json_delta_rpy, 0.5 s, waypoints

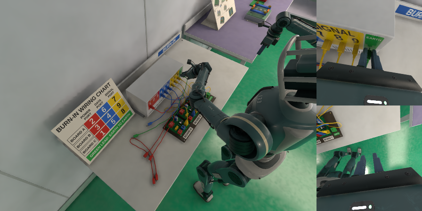R 377 -368 339, 9 2 -100, 28 -96 1, 22. L 652 -23 108, 68 23 -70, 30 -95 -2, 13. Base. Camera -2 655 1055, 46 -33 -82, -57 -82 1

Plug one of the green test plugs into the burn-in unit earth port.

{"right": {"position": {"x": 0.2, "y": -0.1, "z": -0.1}}, "left": {"position": {"x": -3.3, "y": -0.8, "z": -0.1}, "rotation": {"roll": 0.0, "pitch": 0.2, "yaw": -0.2}, "grip": 0.25}, "base": {"forward": 0.1, "left": 0.1, "turn_left": 0.0}}
